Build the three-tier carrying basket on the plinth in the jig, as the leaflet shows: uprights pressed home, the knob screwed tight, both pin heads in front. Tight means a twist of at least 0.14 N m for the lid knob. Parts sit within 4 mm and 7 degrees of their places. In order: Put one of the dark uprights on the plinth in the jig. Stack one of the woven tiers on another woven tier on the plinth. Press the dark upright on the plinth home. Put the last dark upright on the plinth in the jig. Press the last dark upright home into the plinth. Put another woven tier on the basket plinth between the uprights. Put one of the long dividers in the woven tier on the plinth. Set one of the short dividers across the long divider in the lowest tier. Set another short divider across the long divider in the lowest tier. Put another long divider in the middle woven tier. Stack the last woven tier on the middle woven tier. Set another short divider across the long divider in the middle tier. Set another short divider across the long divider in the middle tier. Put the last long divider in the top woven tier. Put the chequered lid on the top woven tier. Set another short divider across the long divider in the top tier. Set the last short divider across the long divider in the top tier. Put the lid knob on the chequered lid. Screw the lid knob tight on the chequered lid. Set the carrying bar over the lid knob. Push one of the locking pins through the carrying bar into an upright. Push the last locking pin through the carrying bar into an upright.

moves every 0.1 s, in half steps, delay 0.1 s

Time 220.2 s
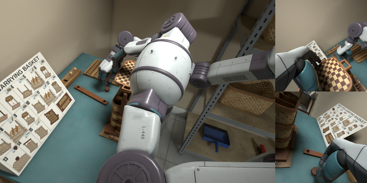C544 R483680448500600498425499434002t522542653i524574655m509554593e605646443 L510617399495600501595505468119t523521649i530377654m507383655e509591280

hold
hold
hold
hold
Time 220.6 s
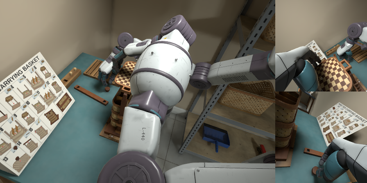C544 R483682448500600499425500434002t522542653i524574655m509554593e606647443 L510618398495600502595505468119t523521649i530377654m507383655e510592280

hold
R500500500t500498500i500503501m500500501
Rt499487502i500517503m499502514
Rt499468503i502533503m498512538
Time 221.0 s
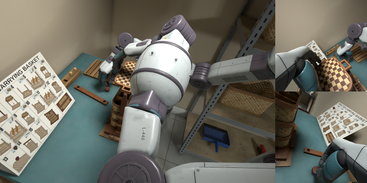C544 R483682448500600499425500434003t522541653i524575655m509554593e606647443 L510618398495600502595505468119t523521649i530377654m507383655e510592280

Rt500454500i506542500m499547555
Rt501462497i508535496m501571543
Rt501475495i507522495m502552521
Rm502528502
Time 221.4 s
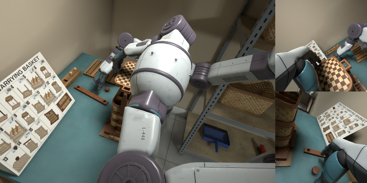C544 R483682448500600499425500434101t521494654i531621656m508611654e606647443 L510618398495600502595505468119t523521649i530377654m507383655e510592280

Rm501513500
Rt500498500i501506498
Rt500502501i501503499m500499500
Rt500510502i501499500m500492500 L500504500
